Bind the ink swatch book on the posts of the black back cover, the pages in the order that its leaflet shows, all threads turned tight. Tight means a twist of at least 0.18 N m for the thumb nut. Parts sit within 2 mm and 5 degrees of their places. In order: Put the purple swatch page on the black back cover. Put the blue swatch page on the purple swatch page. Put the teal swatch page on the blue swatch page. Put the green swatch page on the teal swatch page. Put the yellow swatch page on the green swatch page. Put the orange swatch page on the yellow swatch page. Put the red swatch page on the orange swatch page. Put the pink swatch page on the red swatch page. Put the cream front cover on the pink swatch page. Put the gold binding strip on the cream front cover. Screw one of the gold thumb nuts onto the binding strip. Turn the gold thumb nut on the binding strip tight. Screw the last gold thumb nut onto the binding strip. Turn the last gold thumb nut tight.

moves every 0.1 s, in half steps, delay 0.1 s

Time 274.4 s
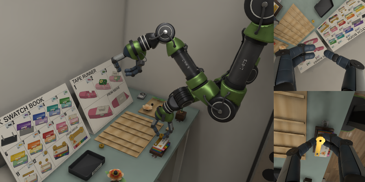C527 R552698523500600499596499471015t500484645i512517647m488516647e644619554 L499612505461591516411468467020t500519629i512482631m488482631e596619467

R503500501502622499500
R504498500502622499500
R504498500502622499500
R504498500502622499500
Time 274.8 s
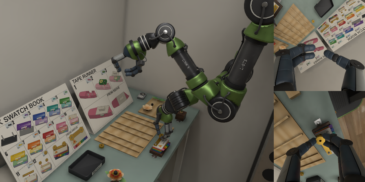C527 R552698524500600499563499423014t500484645i512516647m488516647e635617549 L499612504461591516411468467020t500519629i512482631m488482631e596619467

R504498500501622497500
R504498500501622497500
R504498500499622498500
R504498500499622498500
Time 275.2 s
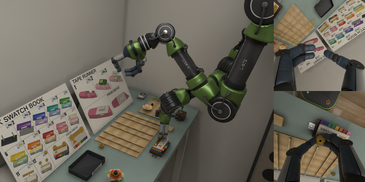C527 R553698523499600499490499400014t500484645i512516647m488516647e624612543 L499612504461591516411468467020t500519629i512482631m488482631e596619467

R503498498499622498500
R503498498498622497500
R503498498498622497500
R503498498498622497500
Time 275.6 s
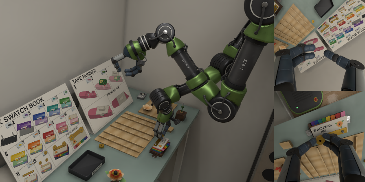C527 R553698523499600500435499424014t500484645i512516647m488516647e614608542 L499612504461591516411468467020t500519629i512482631m488482631e596619466

R504500500499622498500
R502500499499622498500
R502500499499622498500
R502498499497622499500
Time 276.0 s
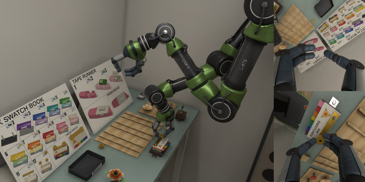C527 R553698523499600500401499484014t500484645i512516647m488516647e612607545 L499612504461591516411468467020t500519629i512482631m488482631e596619466

R503500501497622499500
R503500501497622499500
R503500501499622498500
R503500501500622500500
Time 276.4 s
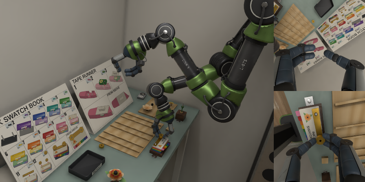C527 R553698523500600500419500559014t500484645i512516647m488516647e618611551 L499612504461591516411468467020t500519629i512482631m488482631e596619466

R503500501500622500500
R503500501498622501500
R503500501498622501500
R501500502499622503500
